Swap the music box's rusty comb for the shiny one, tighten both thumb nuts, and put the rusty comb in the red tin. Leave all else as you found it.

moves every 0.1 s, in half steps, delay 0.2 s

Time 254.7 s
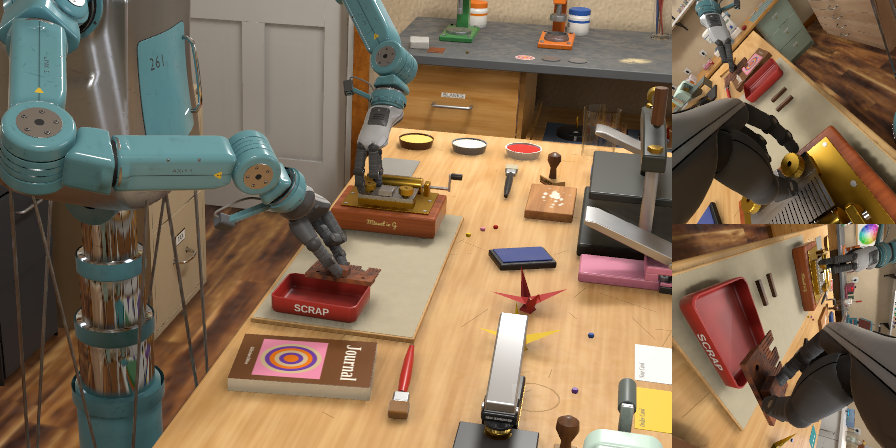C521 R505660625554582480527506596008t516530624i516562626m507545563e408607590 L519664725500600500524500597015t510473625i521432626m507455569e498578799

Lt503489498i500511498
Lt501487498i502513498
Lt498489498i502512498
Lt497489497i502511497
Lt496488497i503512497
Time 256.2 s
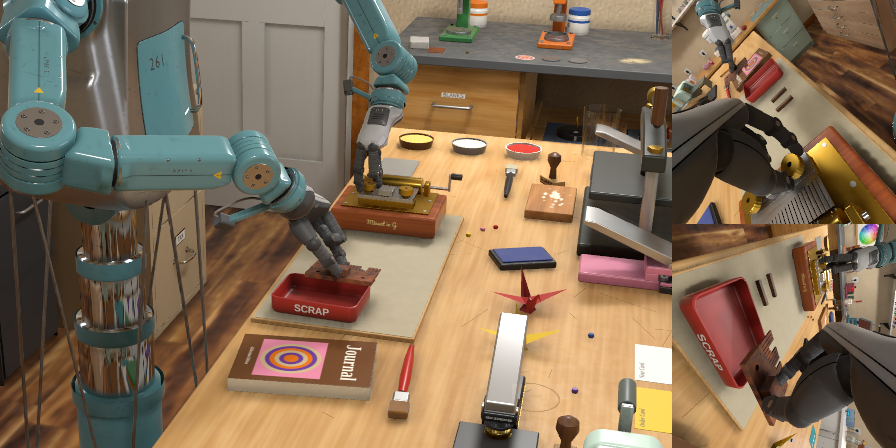C521 R505660625554582480527506596008t516530624i516562626m507545563e408607590 L519664725499600500524500597003t502466625i531440626m507455569e498577800

Lt507508500i491492500
Lt514507500i486493500
Lt514505499i486495499
Lt509499499i492502499
Lt504492498i498509498
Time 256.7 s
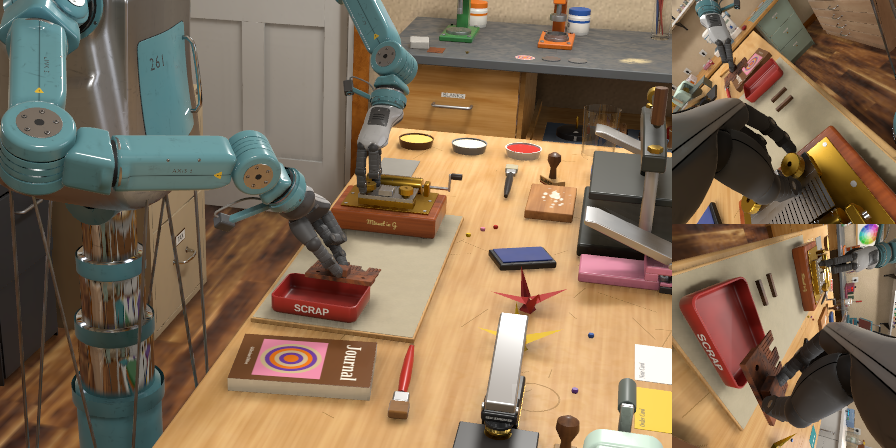C521 R505660625554582480527506596008t516530624i516562626m507545563e408607590 L519664725500600500524500597016t513474625i518431626m507455569e498578799

Lt501487498i501513498
Lt498488498i501512498
Li502512498
Lt497489497i503511497
Lt497488497i505512497
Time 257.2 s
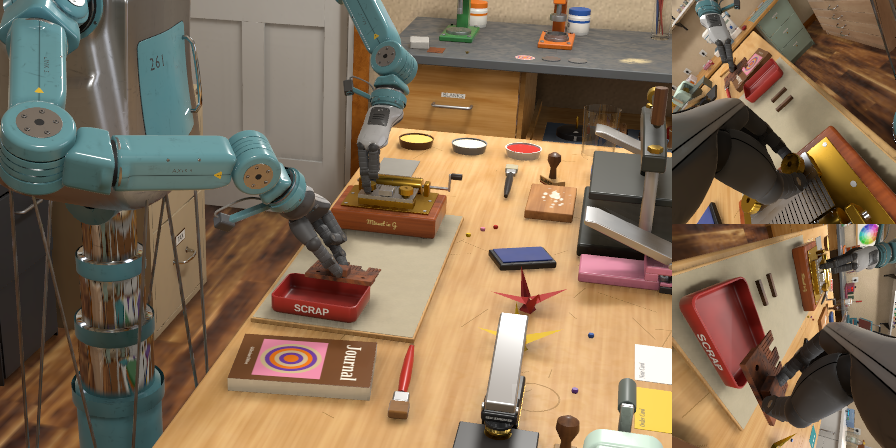C521 R505660625554582480527506596008t516530624i516562626m507545563e408607590 L519664725499600500524500597011t515471624i515435626m507455569e498578800

Lt496487497i505512496
Lt497486497i505513496
Lt497485498i503513497
Lt499485498i502513497
Lt501486498i500513497
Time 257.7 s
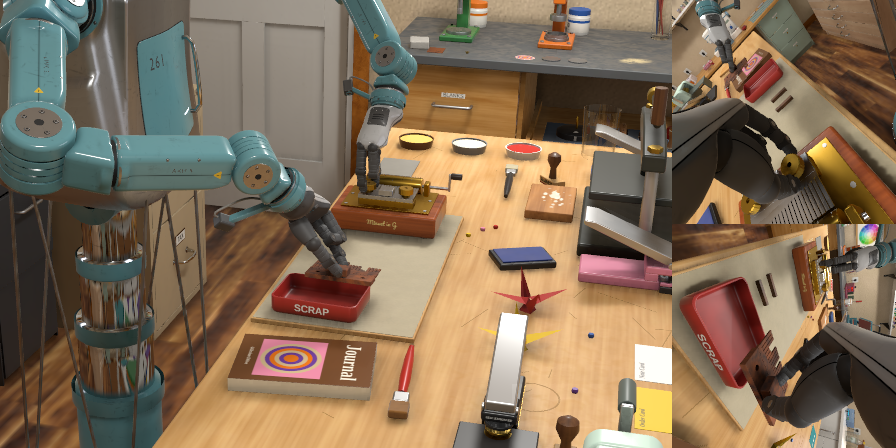C521 R505660625554582480527506596008t516530624i516562626m507545563e408607590 L519664725499600500524500597007t507468624i524438625m507455569e498578800

Lt497497500i503503500
Lt496500500i504500500
Lt495502500i504499500
Lt499504499i501496499
Lt504507500i494493500
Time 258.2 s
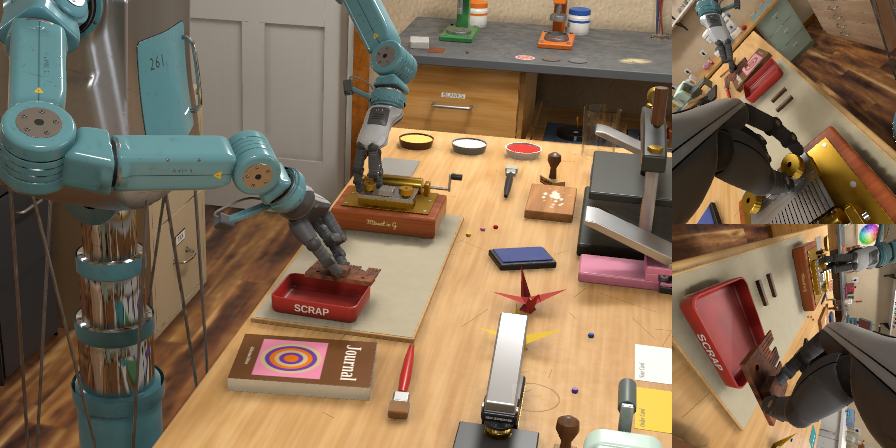C521 R505660625554582480527506596008t516530624i516562626m507545563e408607590 L519664725499600500524500597004t501466625i531440626m507455569e498577800

Lt512508500i488492500
Lt515506500i485494500
Lt511501499i489500499
Lt506494499i496506499
Lt502489498i500512498
